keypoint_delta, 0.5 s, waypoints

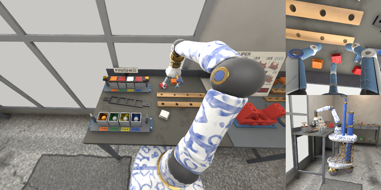R 185 483 495, 2 100 -2, -91 2 40, 71, tips 0 -44 146, 38 22 146, -38 22 147. Base. Head 0 50. Camera 1440, 0 77 64, 100 0 0

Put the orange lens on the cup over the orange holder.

R572543618511502530487499476t500500500i500500500m500500500 B500500500
